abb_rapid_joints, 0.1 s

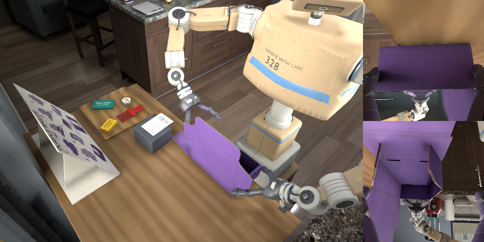R joints 91 44 -113 97 -24 26 -27, 414 -108 81, 0 78 -63, -100 0 0, 126, tips 0 -87 139, 0 86 140. L joints 84 44 -115 81 -18 40 -36, 441 154 43, 0 -83 -56, 100 0 0, 126, tips 0 80 143, 0 -73 146. Torso joints 553. Base. Camera 944 376 830, -46 -54 -71, -77 64 1
T_ROB_R: MoveAbsJ [91.4,43.7,-113.0,97.3,-23.7,25.9,-27.4], vmax, fine, tool0;
T_ROB_R: g_MoveTo 126.1;
T_ROB_R: Set_thumb [0.0,-86.6,139.0];
T_ROB_R: Set_index [0.0,85.5,139.8];
T_ROB_L: MoveAbsJ [83.7,43.9,-114.7,80.9,-17.6,40.5,-36.0], vmax, fine, tool0;
T_ROB_L: g_MoveTo 126.1;
T_ROB_L: Set_thumb [0.0,80.1,142.8];
T_ROB_L: Set_index [0.0,-73.3,146.3];
Set_torso [553.0];
Set_base [0.0,0.0,0.0];

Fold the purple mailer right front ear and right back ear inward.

T_ROB_R: MoveAbsJ [89.8,41.9,-114.8,90.2,-24.2,29.5,-31.0], vmax, fine, tool0;
T_ROB_R: Set_thumb [0.0,-86.8,138.7];
T_ROB_R: Set_index [0.0,85.8,139.5];
T_ROB_L: MoveAbsJ [83.4,43.7,-114.8,80.9,-17.5,40.3,-36.1], vmax, fine, tool0;
T_ROB_L: g_MoveTo 121.9;
T_ROB_L: Set_thumb [0.0,54.3,150.7];
T_ROB_L: Set_index [0.0,-43.1,152.4];
